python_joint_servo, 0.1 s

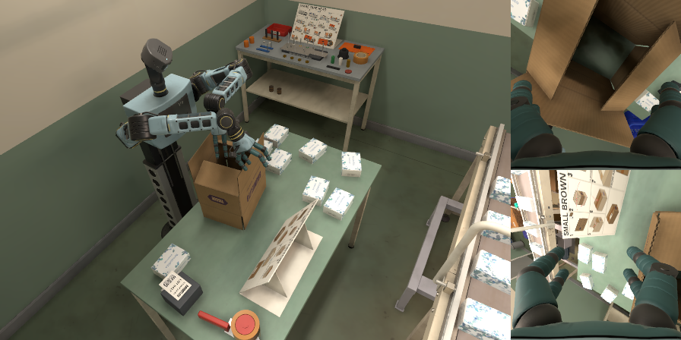R joints 131 17 -123 72 -64 62 36, 634 -86 421, 48 10 -87, -85 -16 -49, 85, tips 19 -51 132, 19 51 131, -19 51 131, -19 -51 131. L joints 116 14 -92 93 -65 91 29, 405 -27 371, 2 -3 -100, 64 -77 3, 112, tips 18 89 117, 19 -88 117, -19 -89 117, -19 89 117. Torso joints 807. Base. Camera 1190 -834 1338, -42 56 -72, 83 55 -6
right.servo_j([2.286, 0.303, -2.150, 1.260, -1.124, 1.088, 0.622])
right.gripper.move(0.085)
right.move_thumb(0.019, -0.051, 0.132)
right.move_index(0.019, 0.051, 0.131)
right.move_middle(-0.019, 0.051, 0.131)
right.move_ring(-0.019, -0.051, 0.131)
left.servo_j([2.022, 0.237, -1.598, 1.617, -1.142, 1.594, 0.513])
left.gripper.move(0.112)
left.move_thumb(0.018, 0.089, 0.117)
left.move_index(0.019, -0.088, 0.117)
left.move_middle(-0.019, -0.089, 0.117)
left.move_ring(-0.019, 0.089, 0.117)
torso.move(0.807)
base.move(0.000, 0.000, 0.000)

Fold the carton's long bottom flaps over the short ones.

right.servo_j([2.287, 0.304, -2.151, 1.263, -1.128, 1.082, 0.626])
right.move_thumb(0.019, -0.051, 0.131)
right.move_ring(-0.019, -0.051, 0.132)
left.servo_j([2.009, 0.208, -1.582, 1.649, -1.174, 1.599, 0.355])
left.move_index(0.019, -0.089, 0.116)
